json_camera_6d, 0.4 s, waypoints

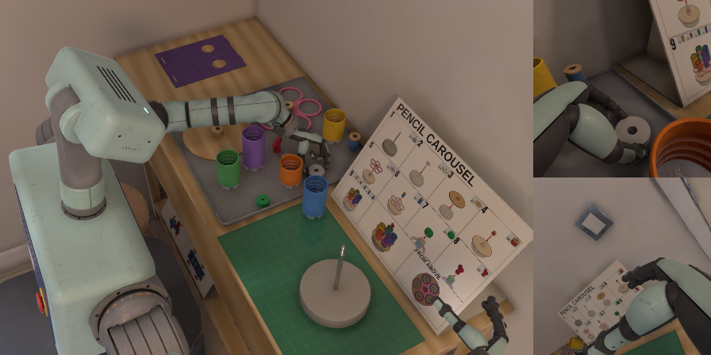R 285 181 838, -22 -69 69, 91 11 40, 81, tips 13 -10 103, 18 89 104, 3 90 105. L 127 -25 1486, 17 96 23, -96 22 -20, 24, tips 13 -13 105, 13 -62 106, 5 -37 61. Base. Camera 1116, 1 -66 -75
{"right": {"position": [0.285, 0.181, 0.838], "rotation": [0.352, -0.714, -0.605, 0.910, 0.109, 0.401], "gripper": 0.081, "thumb": [0.013, -0.010, 0.103], "index": [0.018, 0.089, 0.104], "middle": [0.003, 0.090, 0.105]}, "left": {"position": [0.127, -0.025, 1.486], "rotation": [0.240, 0.183, -0.953, -0.955, 0.219, -0.198], "gripper": 0.024, "thumb": [0.013, -0.013, 0.105], "index": [0.013, -0.062, 0.106], "middle": [0.005, -0.037, 0.061]}, "base": [0.000, 0.000, 0.000]}

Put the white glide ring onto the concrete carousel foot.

{"right": {"position": [0.285, 0.181, 0.838], "rotation": [0.352, -0.714, -0.605, 0.910, 0.109, 0.401], "gripper": 0.081, "thumb": [0.013, -0.010, 0.103], "index": [0.018, 0.089, 0.104], "middle": [0.003, 0.090, 0.105]}, "left": {"position": [0.128, -0.029, 1.481], "rotation": [0.240, 0.183, -0.953, -0.955, 0.219, -0.198], "gripper": 0.008, "thumb": [0.014, -0.028, 0.102], "index": [0.015, -0.048, 0.102], "middle": [0.005, -0.037, 0.057]}, "base": [0.000, 0.000, 0.000]}
